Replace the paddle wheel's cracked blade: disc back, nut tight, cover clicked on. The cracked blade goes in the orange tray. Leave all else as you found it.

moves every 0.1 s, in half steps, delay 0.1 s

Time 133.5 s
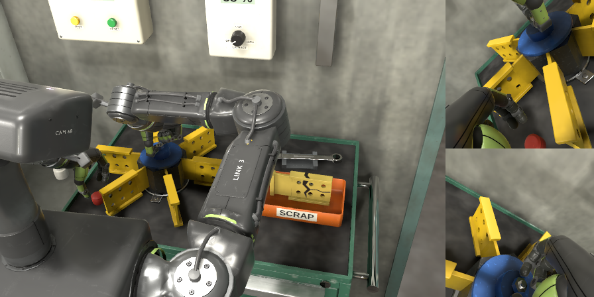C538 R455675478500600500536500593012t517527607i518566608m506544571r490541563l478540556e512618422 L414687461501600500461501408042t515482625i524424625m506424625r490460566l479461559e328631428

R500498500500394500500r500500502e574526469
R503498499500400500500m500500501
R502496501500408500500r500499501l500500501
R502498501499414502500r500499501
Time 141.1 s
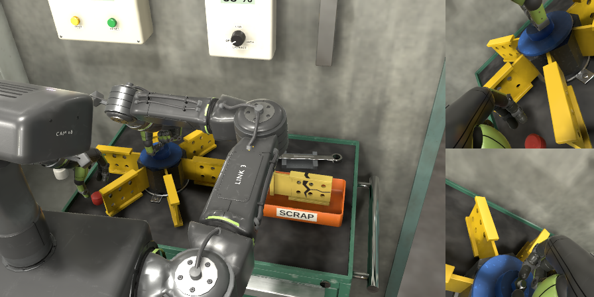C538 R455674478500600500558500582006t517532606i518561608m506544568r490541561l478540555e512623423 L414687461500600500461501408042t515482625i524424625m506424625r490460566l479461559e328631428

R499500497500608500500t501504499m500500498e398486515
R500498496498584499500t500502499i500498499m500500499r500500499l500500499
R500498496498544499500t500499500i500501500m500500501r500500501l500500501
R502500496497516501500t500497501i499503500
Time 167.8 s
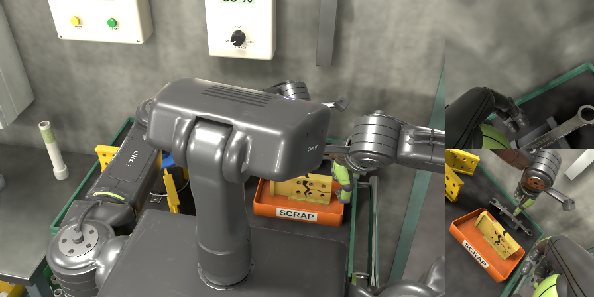C538 R548656417500600500501500600014t517526607i518568608m506543574r490541566l479539559e620614366 L540686493505600499490500400027t515474624i524432625m506432625r490460566l478461560e463631441

hold
hold
L496510498
L496522498
L496536498
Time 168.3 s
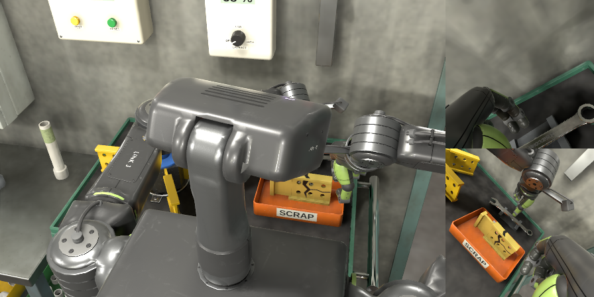C538 R548656417500600500501500600014t517526607i518568608m506543574r490541566l479539559e620614366 L540688493505600499490500400027t515474624i524432625m506432625r490460566l478461560e463631441

L496542498
L496534498
L496520498503500499500
L496508498
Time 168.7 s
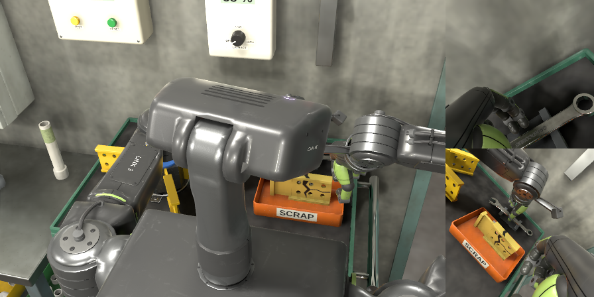C538 R548656417500600500501500600014t517526607i518568608m506543574r490541566l479539559e620614366 L540695493505600499490500400027t515474624i524432625m506432625r490460566l478461560e463636441

hold
hold
Lt500494500i500505500m500505500
hold
Lt500495500i500506500m500505500
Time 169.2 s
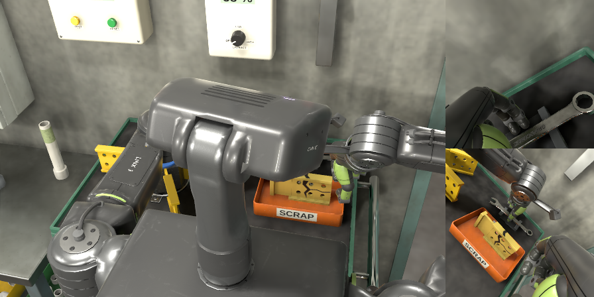C538 R548656417500600500501500600014t517526607i518568608m506543574r490541566l479539559e620614366 L540696493505600500490501400022t515472624i524435626m506434625r490460566l478461560e463637441

Lt500496500i500506500m500505500
Lt500496500i500506500m500505500
Lt500499500i500502500m501500500
Lt500494498i499502499m500501499l501500499
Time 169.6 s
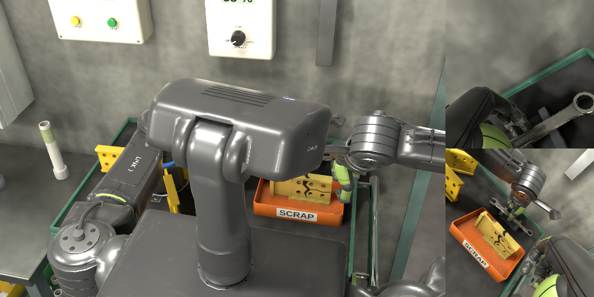C538 R548656417500600500501500600014t517526607i518568608m506543574r490541566l479539559e620614366 L540696493505600500490501400015t515470625i524440626m506439626r490460566l478461560e463637441

Lt501488496i499504498m500503498r500500497l501500497
Lt501486495i499506497m499506497
Lt501488496i499507497r500500497l501500497
Lt501488497i499508498m500507498r500500497l501500498
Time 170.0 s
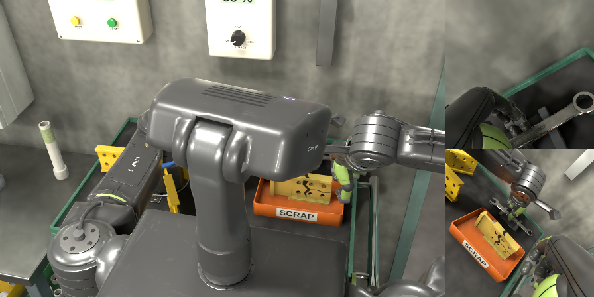C538 R548656417500600500501500600014t517526607i518568608m506543574r490541566l479539559e620614366 L540696493505600500490501400013t515467624i524439625m506439625r490460563l479461557e463637441

Lm500506498r500500497l500500498
Lr500500497l500500498
Lt501490497i499505498m500504498
Lt500497499i500502499m500501499r500500501l501500500
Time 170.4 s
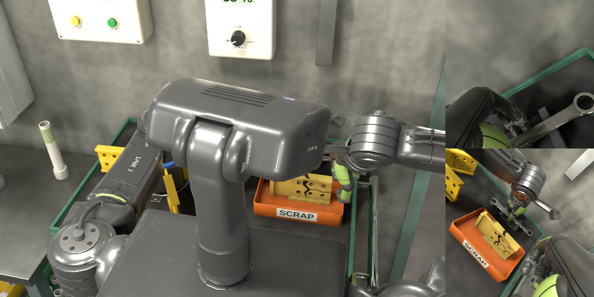C538 R548656417500600500501500600014t517526607i518568608m506543574r490541566l479539559e620614366 L540696493505600500490501400013t515468624i524440626m506439625r490460560l479461554e463637441

Lt500501500i500499500m500499500l500500501
Lt500503500i500497500m500497500
Lt500504500i500496500m500496500l500500501
hold
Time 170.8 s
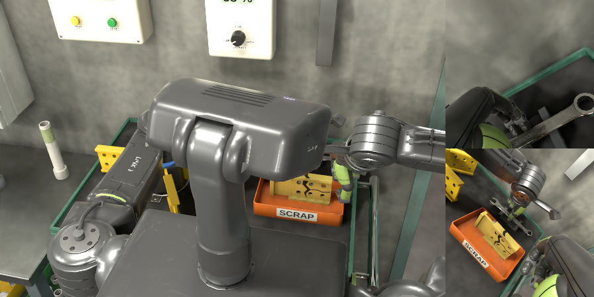C538 R548656417500600500501500600014t517526607i518568608m506543574r490541566l479539559e620614366 L540696493505600500490501400018t515471625i524438626m507437625r491460561l479461555e463637441

Lt500501500i500497500r500500502l500500502
hold
Lr500500502l500500502
L499496497r500500502l500500502
Lr500500502
